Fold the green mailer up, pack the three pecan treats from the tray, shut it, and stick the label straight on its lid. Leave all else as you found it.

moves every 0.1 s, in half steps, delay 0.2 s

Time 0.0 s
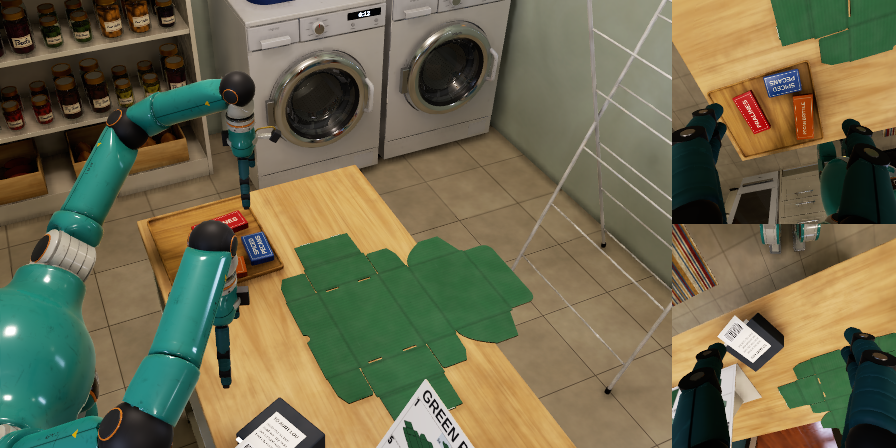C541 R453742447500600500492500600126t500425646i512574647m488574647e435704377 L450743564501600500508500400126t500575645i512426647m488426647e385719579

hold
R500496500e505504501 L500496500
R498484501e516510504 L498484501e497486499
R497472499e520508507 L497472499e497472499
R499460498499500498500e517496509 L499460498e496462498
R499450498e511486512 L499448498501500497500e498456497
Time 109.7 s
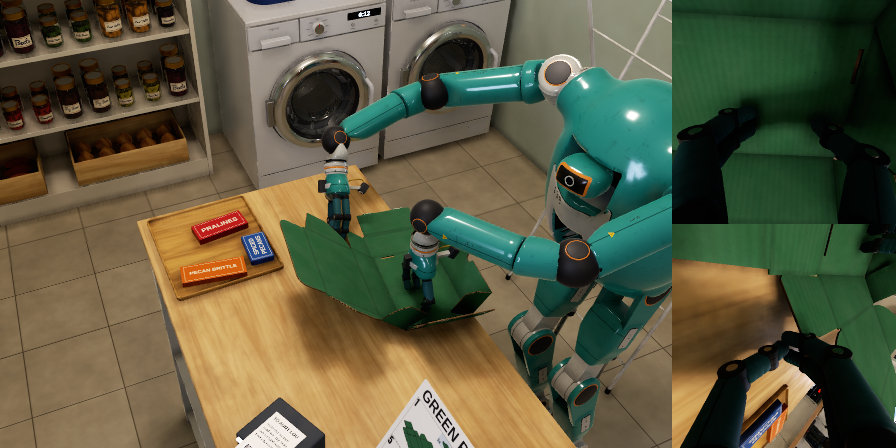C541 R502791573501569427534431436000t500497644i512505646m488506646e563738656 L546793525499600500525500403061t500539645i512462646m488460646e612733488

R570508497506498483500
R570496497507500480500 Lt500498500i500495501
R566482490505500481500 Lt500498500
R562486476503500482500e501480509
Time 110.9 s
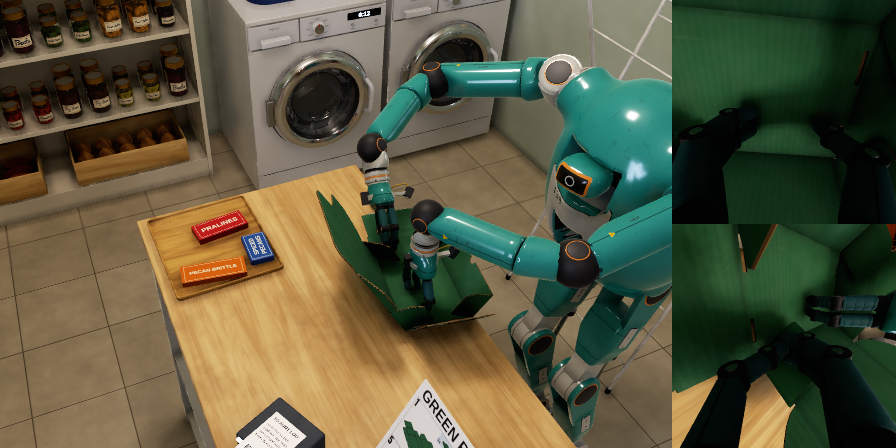C541 R532786557517571431520429432000t500497644i512505646m488505645e563734659 L546793525499600500525500403061t500540646i512463647m488461647e612733488

R494502494500500500500
R509498520501502495500e505488520 Lm500500501
R522496550500502493500t500497500i500502500m500502500e515482547
R526496573500500493500t500487501i500511501m500511501 Lt500496500
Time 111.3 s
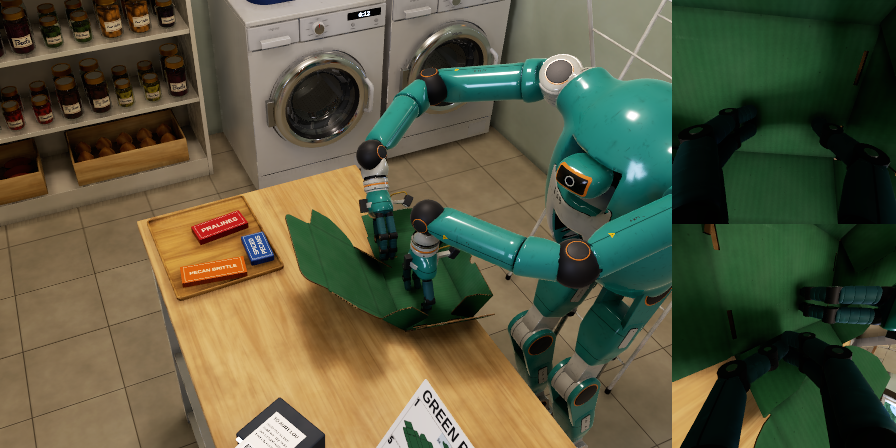C541 R530786551515571431522429433000t500497644i512505646m488506646e562735655 L546793525499600500525501403061t500540646i512462647m488461647e612733488

R521496585t500478501i500518501m500518501
R516498588t500480501i500518501m500518501 Lm500501501
R509496576i500512500
R504496555501498497500
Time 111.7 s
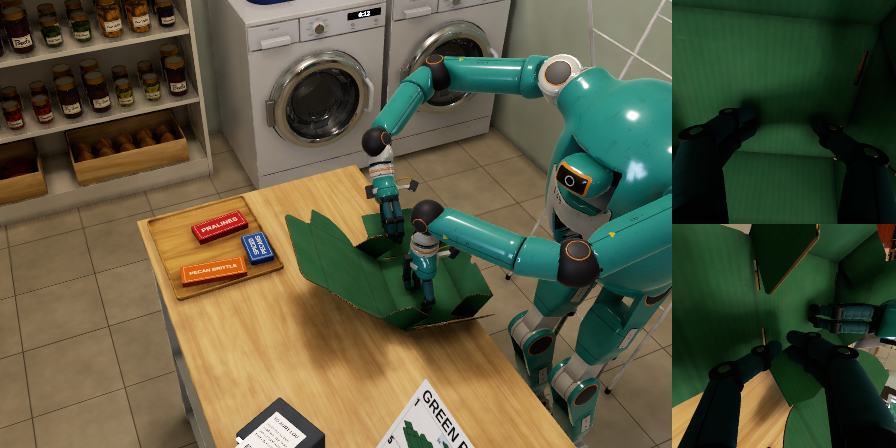C541 R535785566517570431518429432012t500485645i512514647m488514647e567731667 L546793525499600500525501403060t500539646i512462647m488461647e612733488

R496494537500506488500
R486490524496516477500
R476482523493526460500e503498505
R468474525490536446500e502498503 Lt500497499m500501500
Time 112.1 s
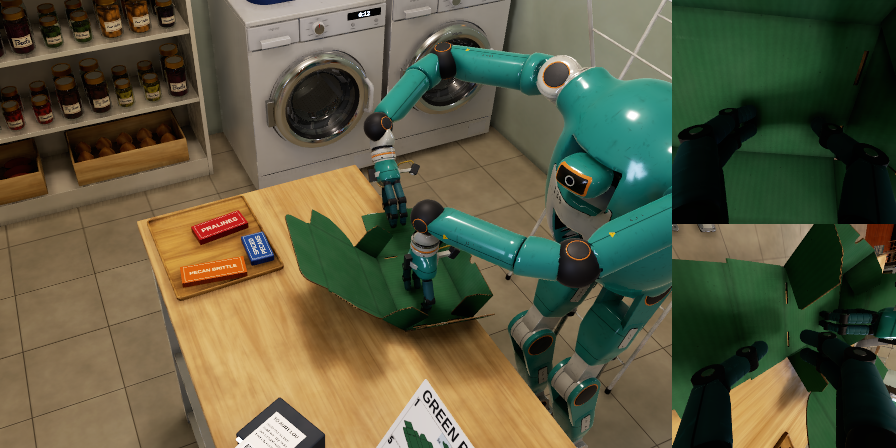C541 R537784579518570431514429432035t500473646i512526647m488526647e572728676 L546793525499600500525501403060t500539646i512462647m488461647e612733488

R466470529488542440500 Li500495500
R466468529489542437500 Lm500502500
R466474513490538434500e500534493
R467484487489532433500e493566472
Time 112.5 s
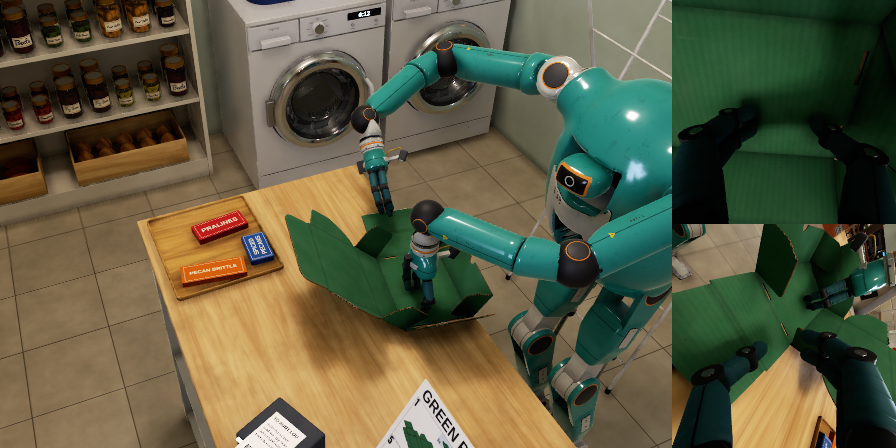C541 R531778584523557421471427438036t500473646i512526647m488526647e573728678 L546793525499600501525501403059t500538645i512462647m488462647e612733488

R469496462489526428500e486582448
R469498446488522426500e482580429 Lt500499501i500494501
R470500436488520426500e485572421 Lm500501501
R472500435489520428500e489564421
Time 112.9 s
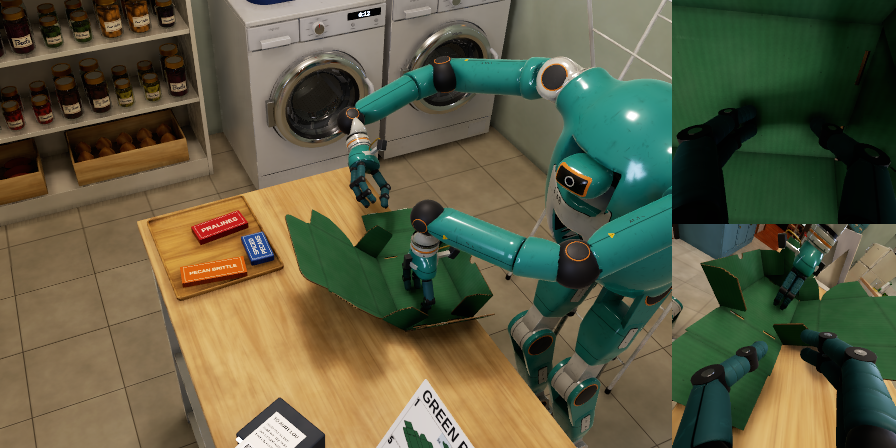C541 R524773582527538412424452456036t500473646i512526647m488526647e572739672 L546793525499600501525501403059t500538645i512462646m488462646e612733488

R479504431490518434500e495554431 Lt500500501
R488506424491516445500e500546440 Li500495501
R501506426494510466500e504536454 Lm500501501
R511504436497504488500
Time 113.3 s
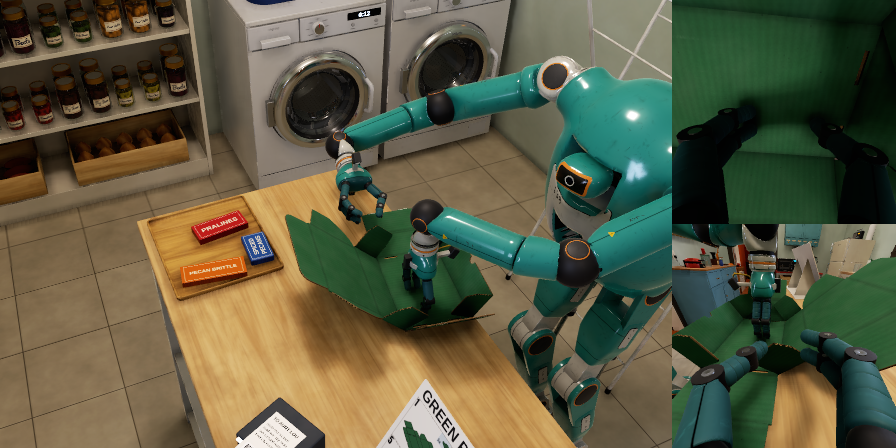C541 R519772568529515405405496471036t500473646i512526647m488526647e569753655 L546793525499600500525500403059t500538646i512461646m488462646e612733488

R511504459 Lt500501500
Li500496501
hold
R498504501 Lt500501500i500496501
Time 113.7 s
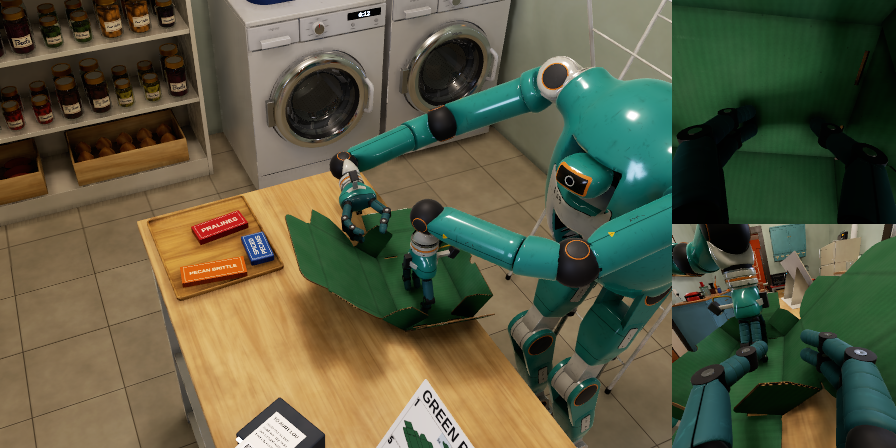C541 R521772554526508404404510475036t500473646i512526647m488526647e570759648 L546793525499600500525500403059t500538646i512461647m488462647e612733488

hold
Lt500501500i500496501
hold
R497504499
Lt500501500m500499500
hold
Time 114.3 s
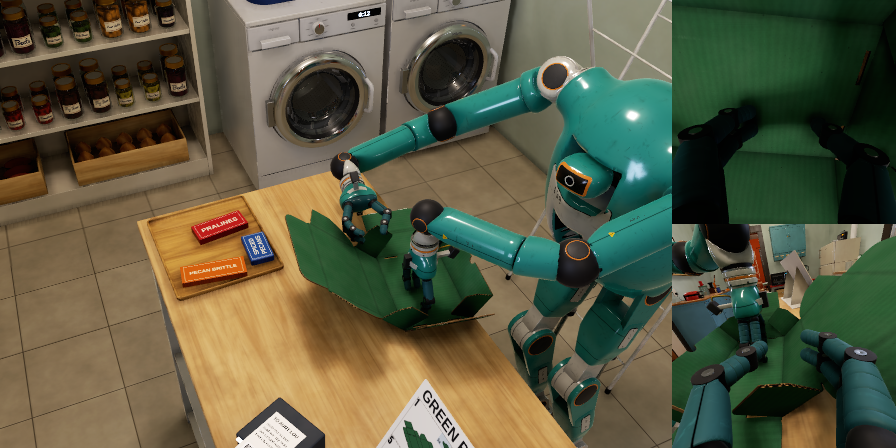C541 R521773554526509404404510475036t500473646i512526647m488526647e570759648 L546793525499600501525501403059t500539645i512462647m488463647e612733488

Li500496500
hold
R507502500 Li500497501
R534498503500504500500 Lt500502501i500497501m500499501
R551500508502506499500
R541506507499504498500
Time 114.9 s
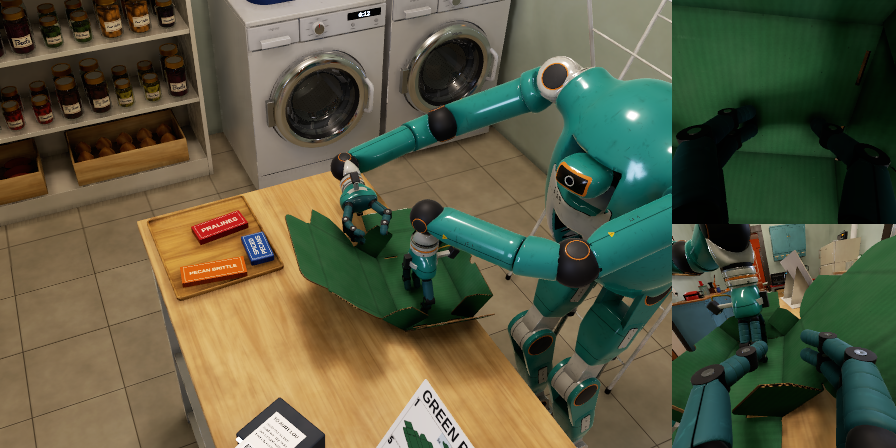C541 R522773554526509404404510475036t500473646i512526647m488526647e570759648 L546793525499600500525501403059t500539645i512461646m488462646e612733488

R524510505 Li500497501
R523508500 Li500497501m500498501
R529504502 Lt500502500
R532504503
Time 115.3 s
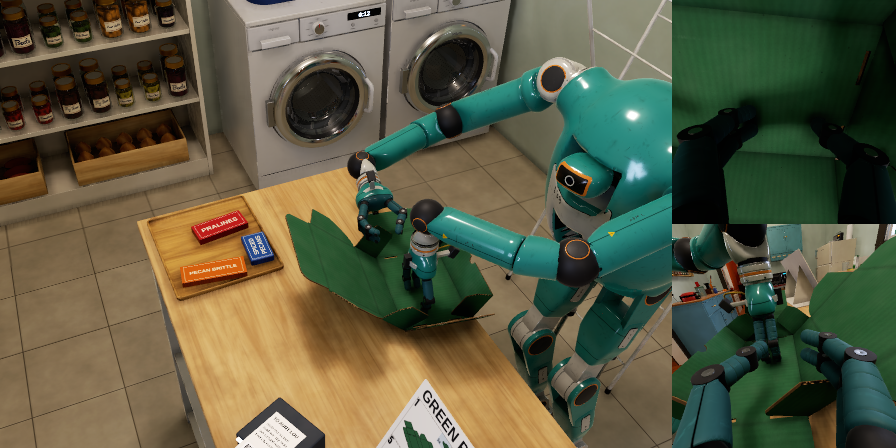C541 R531773556523508403403510478036t500473646i512526647m488527647e577763658 L546793525499600500525500403059t500539646i512462647m488463647e612733489

R530504504
R529506502m500499499e511500524
R529510502m500498499e512500521 Li500498501m500497501
R529512502e514504517
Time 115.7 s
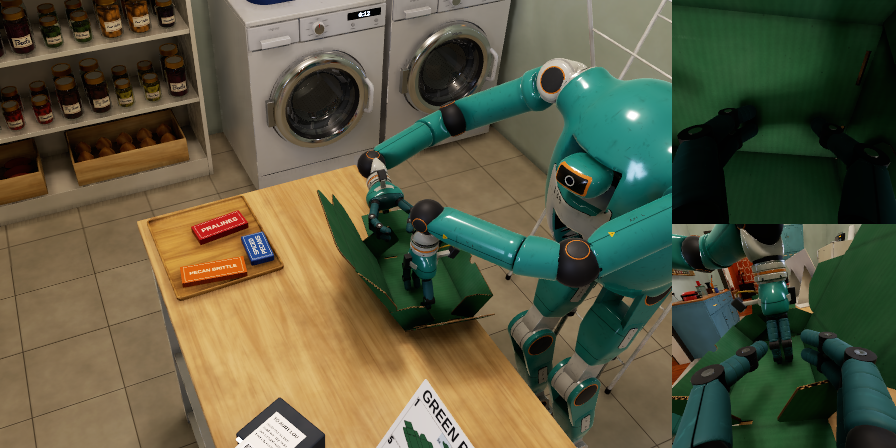C541 R537773556523508403403509478036t500473646i512526647m488527647e580764662 L546793525499600501525501403059t500539645i512462647m488463647e612733488

R529512502e518508515
R527516503 Lt500502501
R521516504 L502512496
R511514503 L507494496499500498500m500496501
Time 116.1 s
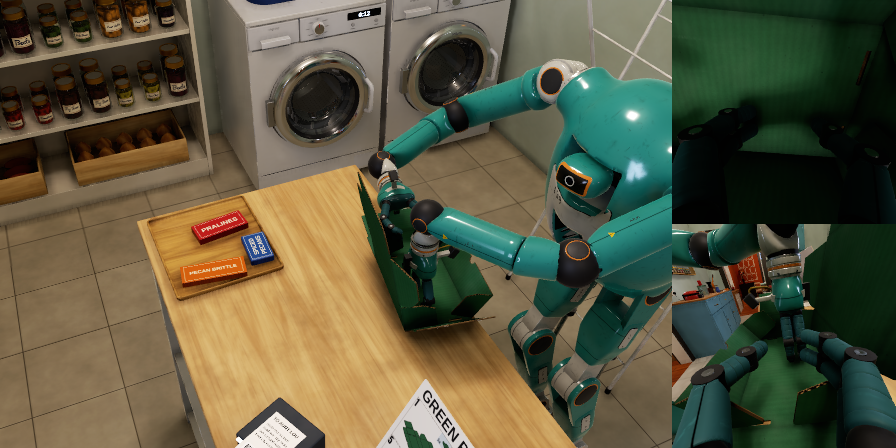C541 R544774557523508403403509478036t500473646i512526647m488525646e583764667 L546793525499600501525501403059t500539645i512462647m488463647e612733488

R503512501m500501501 L511468496499502498500t500503500i500498500e502478483
L513430495t500500499i500501500m500499500
Rm500502501 L524414498500504500500t500499499i500502499m500502499
L541424511499504503500t500498500
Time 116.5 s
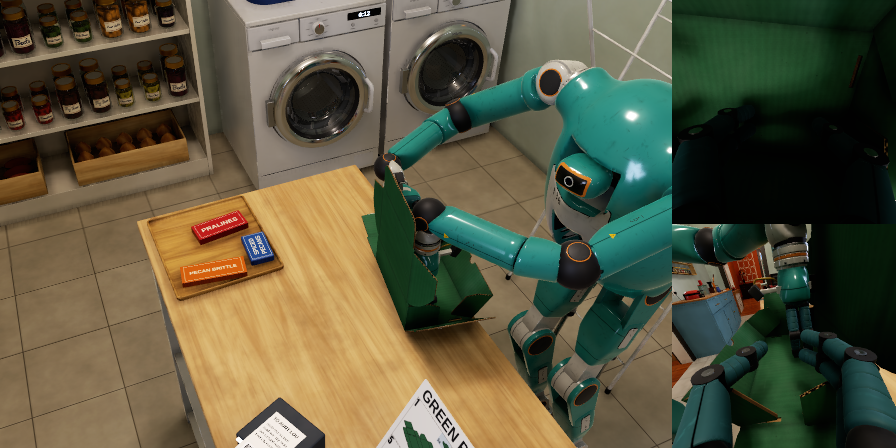C541 R547775558523508403403509478035t500473646i512526647m488524646e585765669 L547790525500600500525500403064t500541646i512460647m488460648e612731486

L558440524499502505500
Rm500502500 L571454535500500507500
L578468540501500509500
L581486548501500509500
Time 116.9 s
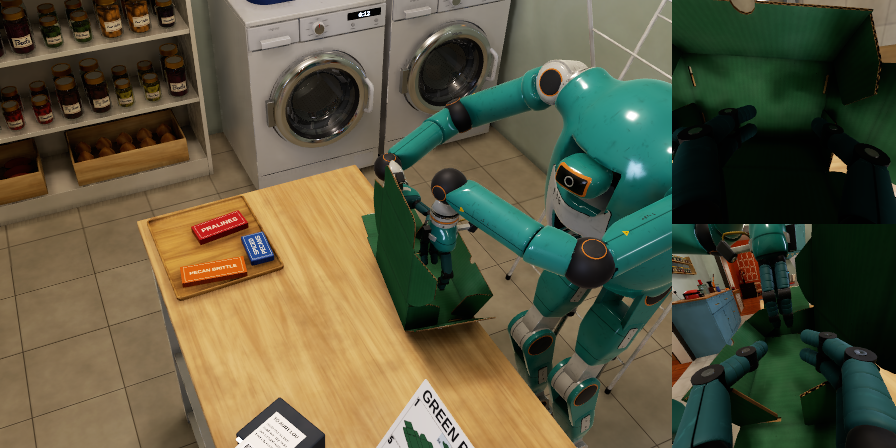C541 R547775558523508403403509478036t500473646i512526647m488525647e585765669 L556773527496600499522500403060t500539646i512462647m488462647e615724479

L581504553500500507500
L577518553500500504500
L565534548500500504500e498520508
L542560533499500503500
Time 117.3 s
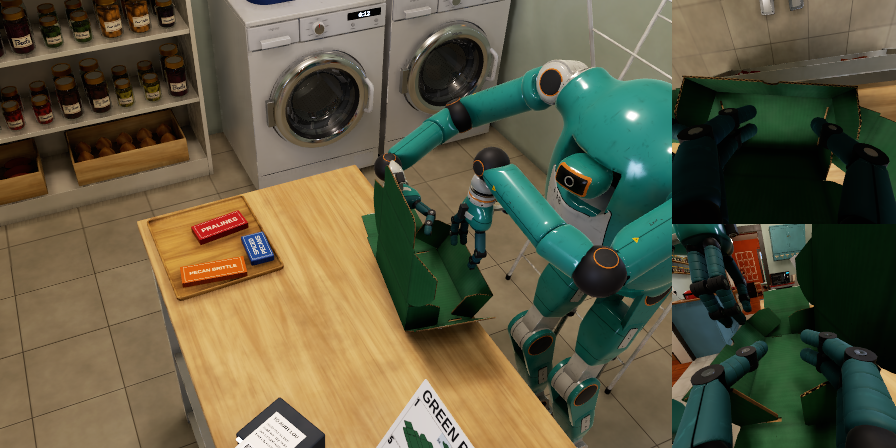C541 R547775558523508403403509478036t500473646i512526647m488526647e585765669 L574769537488599499522501403060t500539646i512462647m488462647e617725475

L520578519497500499500
L508572509
L500548504
L490518499500500500500
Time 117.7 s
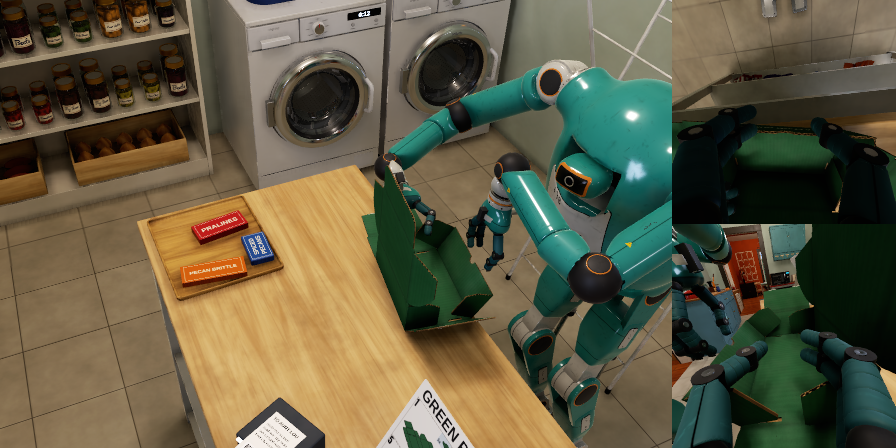C541 R547775558523508403403509478036t500473646i512526647m488526647e585765669 L583781545486599497522501403060t500539646i512462647m488462647e617732477

L482494497
L477482497
L476480495
L476482495
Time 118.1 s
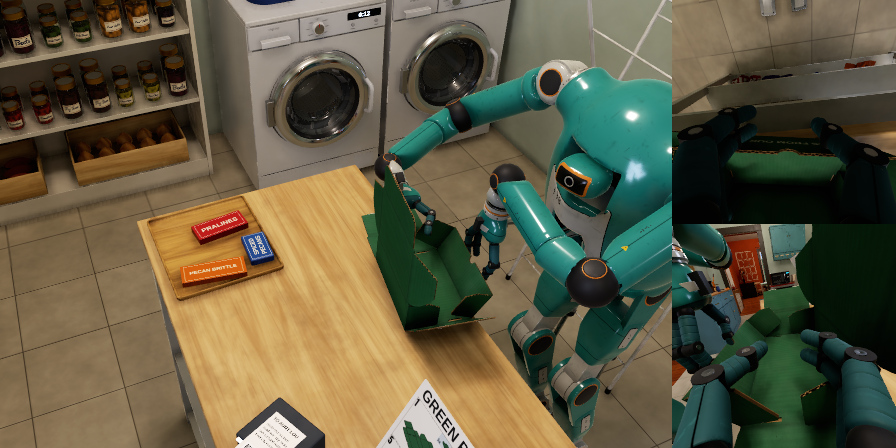C541 R547775558523508403403509478036t500473646i512526647m488526647e585765669 L582786545486599497523500403060t500539646i512462647m488462647e617734478

L475482493
L474486494
R498510501501500502500m500501500 L475490493
R498512501498500513500
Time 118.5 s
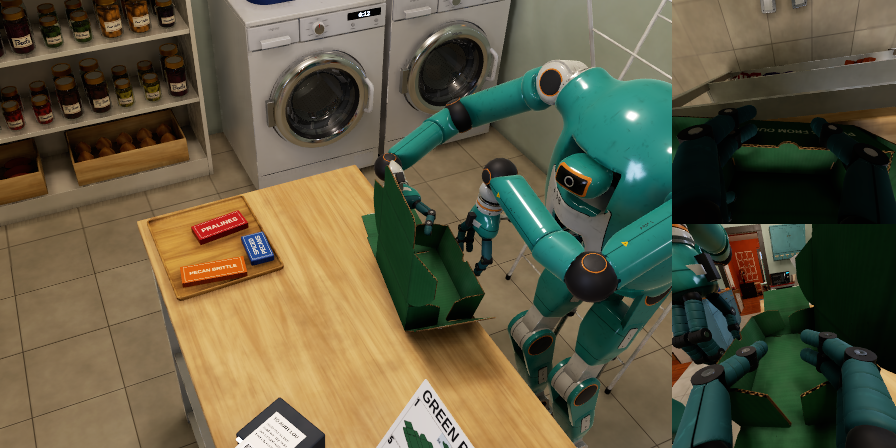C541 R547775558523508403403509478036t500473646i512526647m488526647e585765669 L577781544486599497522500403060t500539646i512462647m488462647e616731478

R498516501494500522500m500501499 L496498500
R500516500493500525500 L498500501
R501516502496500521500
R501514502498500513500m500501500
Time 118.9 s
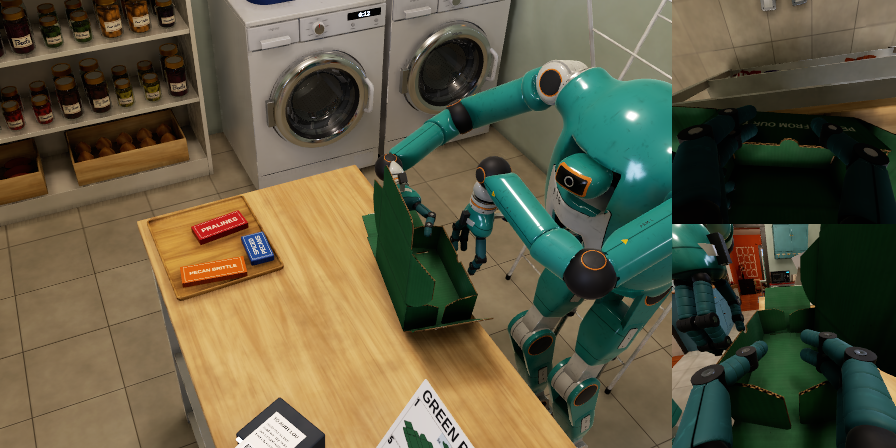C541 R547777558522509403403499478036t500473646i512526647m488526646e586767668 L574780543486599497522500403060t500539646i512462647m488462647e616730479

R500516500500498507500 L505502497502500496500t500505500i500495500m500495500
R500518500 L523502484507500489500
Rt500498500 L539502464514500485500
Rt500497500m500500501 L544502433520500486500
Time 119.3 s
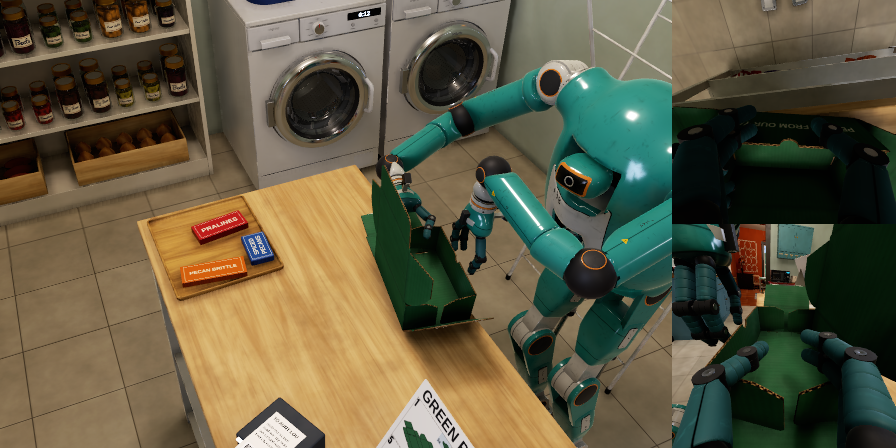C541 R547777558521509403403488478035t500474645i512526647m488527646e587768668 L574780543487599498522501403061t500540646i512461647m488461647e616730478

L543502406523500492500
Rt500496500m500499501 L537504391521500497500
L530506388519502501500
Rt500496501 L528504389518502503500
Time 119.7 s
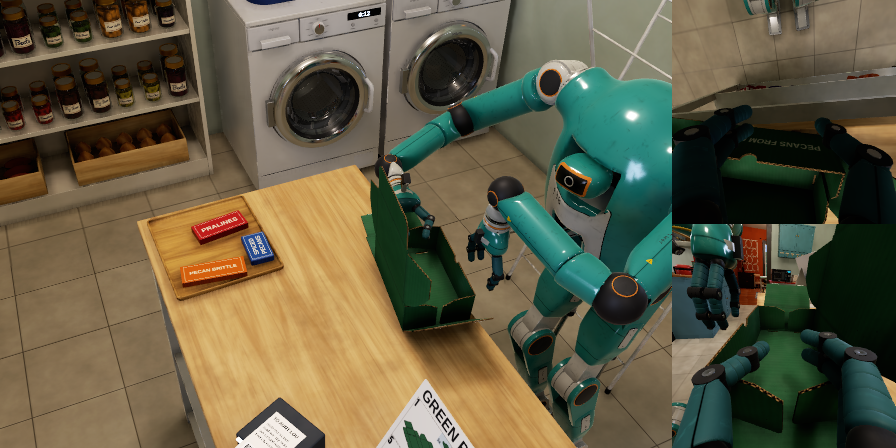C541 R547777558522509403403488477035t500475645i512526647m488527647e587768668 L584780530496599511523512403069t500544646i512457646m488457647e629734463

Rt500496501m500498500 L529504386518500503500
Rt500496501 L529504386518500503500
L524502389521500504500
Rt500496500 L518496386529500506500
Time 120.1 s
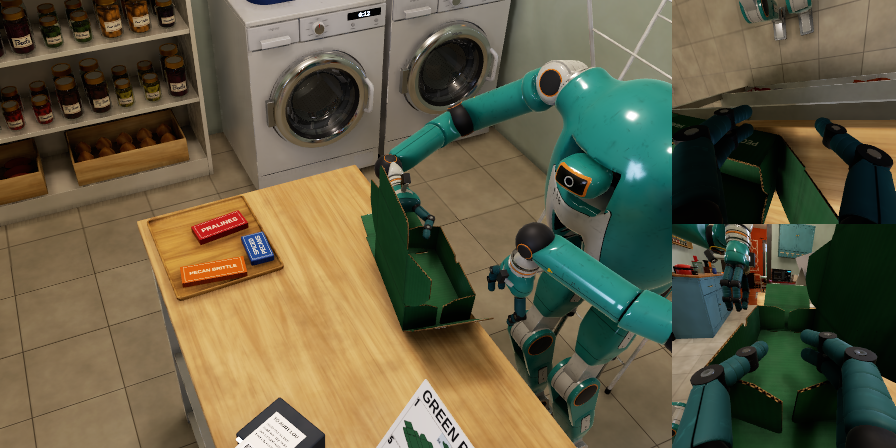C541 R547777558522510403403488477036t500473645i512526647m488527647e587768668 L591781506494596526522527406069t500544646i512457646m488457647e654734446

Rm500499499 L511490390532500507500
L506490414527500507500
L500492440522500506500
L499496470
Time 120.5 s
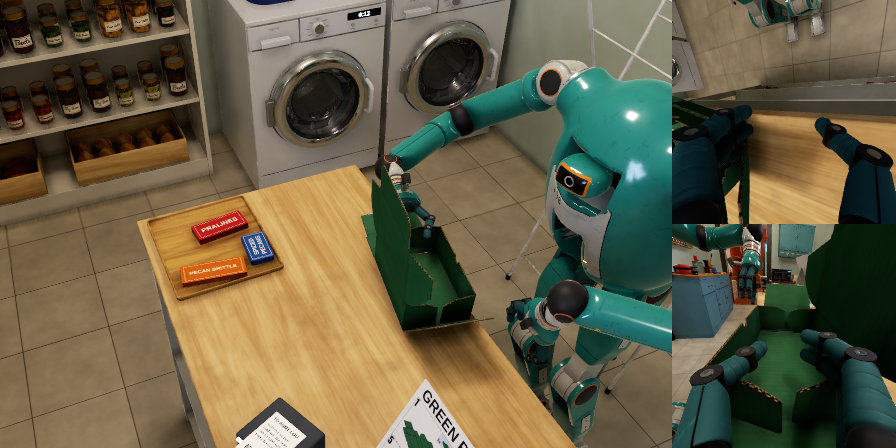C541 R547777558522510403403488477036t500472645i512526647m488526647e587768668 L595780482490589545520546413069t500544646i512457646m488457647e674731440

Rm500501500
Rt500498501
hold
hold
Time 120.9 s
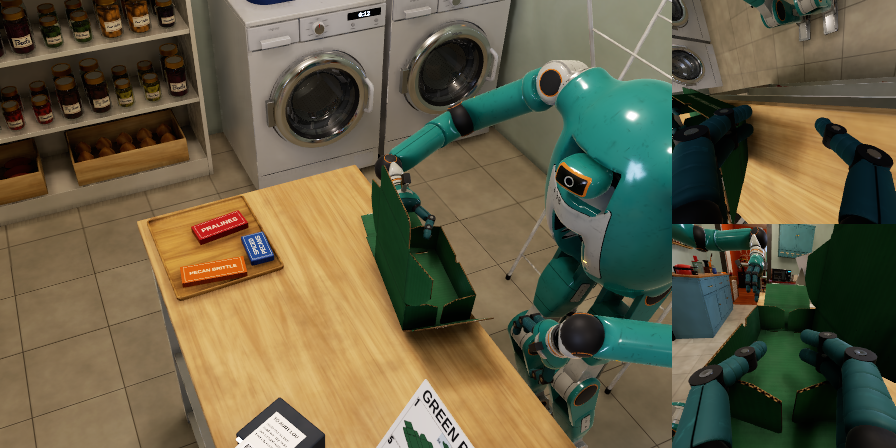C541 R547777558522510403403488477036t500472645i512526647m488525646e587768668 L595779474487584553518555418069t500544646i512457646m488457647e678732440

hold
Rt500498500
Rm500501501 L501500502
hold
R503516501
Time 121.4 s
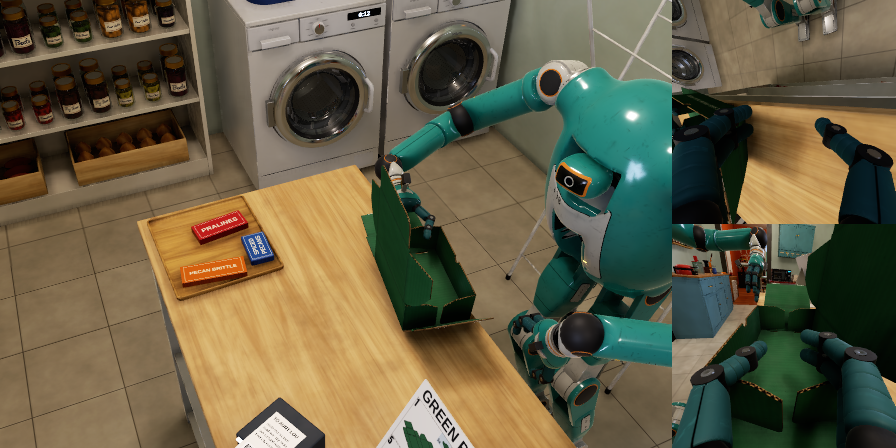C541 R547777558522510403403488477036t500472646i512526647m488526646e587768668 L595779474487584553519554418069t500544646i512457646m488457647e678732440

hold
L497500499
L494484497498500504500e501484497
L490464494495500507500
L482440492490500515500
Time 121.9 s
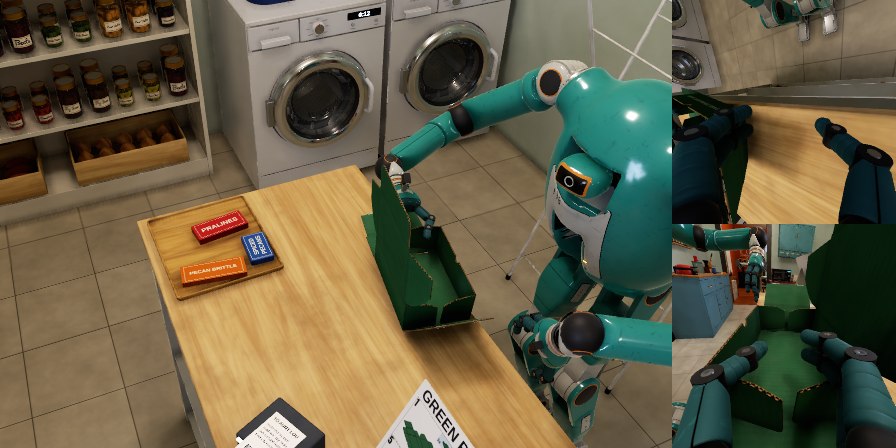C541 R547777558522510403403488477036t500473646i512526647m488527647e587768668 L596779474487584553519554418069t500544646i512457646m488457647e678732440

Rm500499499 L467422491487502521500
L447424500486502529500
L427442514487498530500
L413462525487498530500
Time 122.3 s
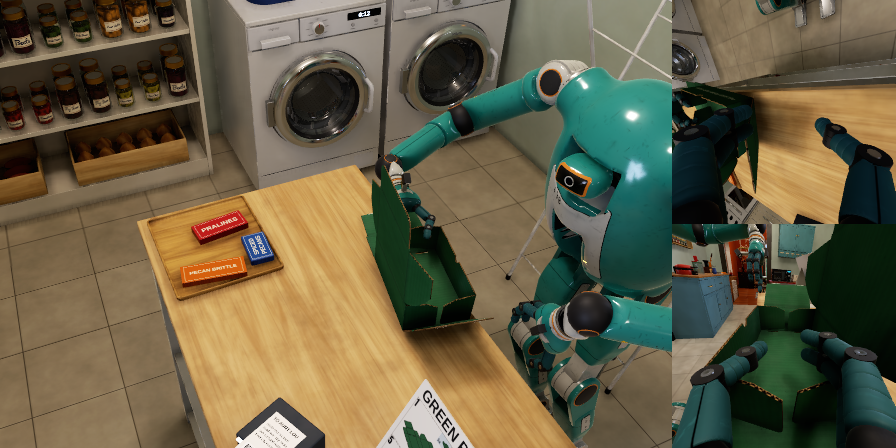C541 R547777558522509403403488477036t500473646i512526647m488526647e587768668 L591767473478586547512550414069t500544646i512457646m488457647e678725439

Rt500498500 L406480533487498533500
L406498538487496533500
L408510541488496532500
L421512539491498528500
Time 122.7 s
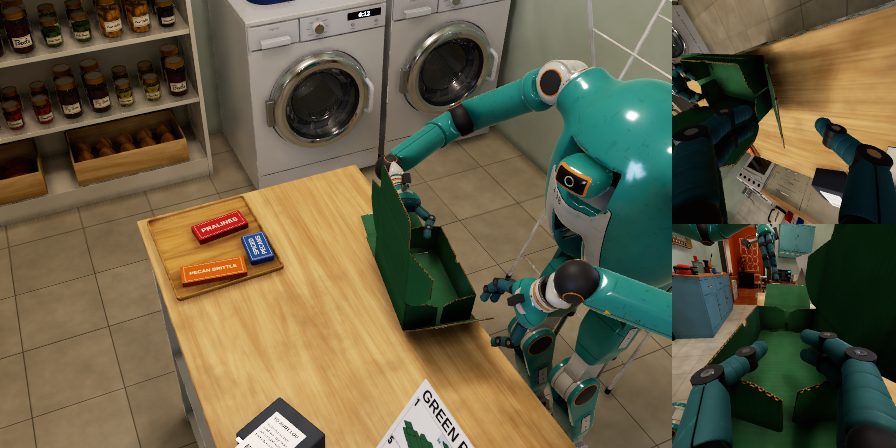C541 R547777558522509403403488477036t500473646i512526647m488526646e587768668 L573757477458582538502543410069t500544646i512457646m488457647e669726440

Rt500497500 L440512528491498521500
L442510508495498512500e464508514
Rm500500501 L432504486499498505500
L433502481
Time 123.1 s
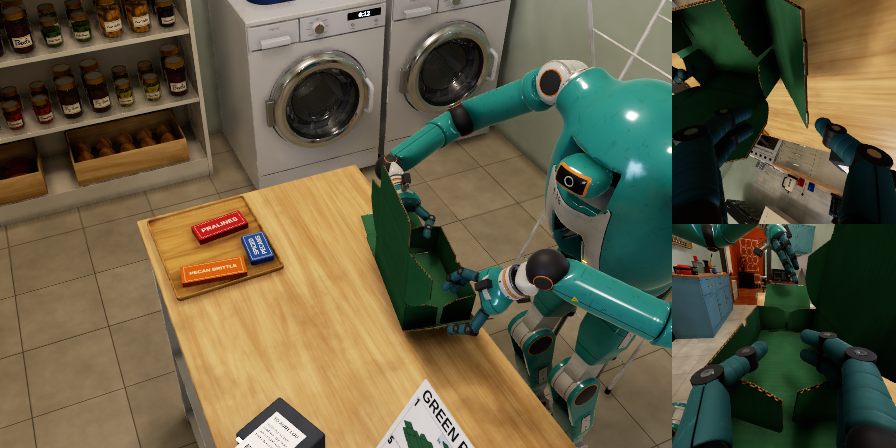C541 R547777558522509403403488477036t500473645i512526647m488526646e587768668 L556759485442575531496535407069t500544646i512457646m488457647e659732444

L443502489
L450502497
L453502502
L463502503
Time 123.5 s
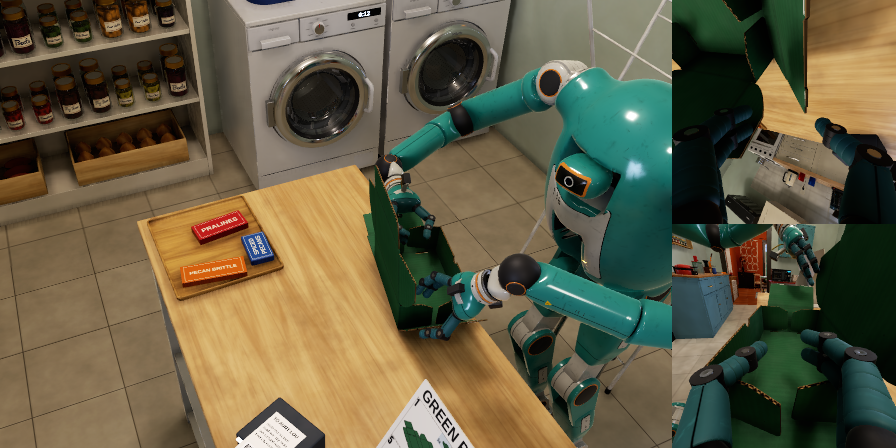C541 R547777558522509403403488477037t500473645i512526647m488527647e587768668 L542759482440574531495535406069t500544646i512457646m488457647e648732448

L479502503
Rm500498499 L511502498m500501500
Rt500498501 L545500495
Rm500498499 L565500497
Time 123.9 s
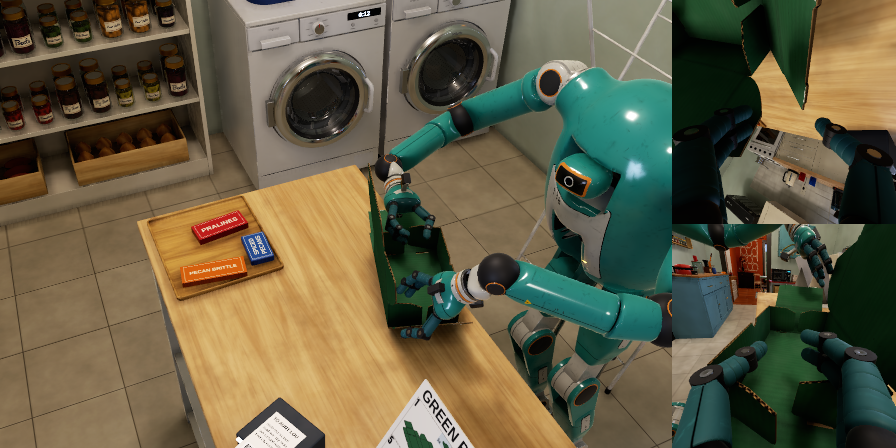C541 R547777558522509403403488477037t500473645i512526647m488527647e587768668 L534759483440574530495535406070t500544646i512457646m488456647e642732452

L569500504
L558498497502502492500
L545496481508502482500
L544494461514504469500
